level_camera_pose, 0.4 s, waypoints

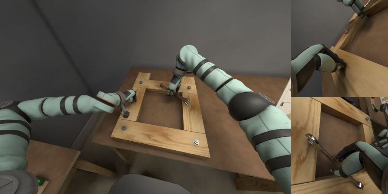R 152 399 391, 24 96 18, -75 30 -59, 25, tips 13 20 104, 17 58 105, 4 58 105. L -78 411 354, 12 95 30, -50 32 -81, 0, tips 11 -42 103, 18 -41 105, 3 -43 105. Base. Camera 459, -3 74 68, 100 3 0
R538600348524596518425530441025t500500500i500500500m500500500 L481603339512595530450532419000t500500500i500500500m500500500 B500500500

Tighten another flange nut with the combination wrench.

R538600348524596517425529441016t500504500i500495500m500495500 L480606339512595528450530419000t502502501i499502500m500503500
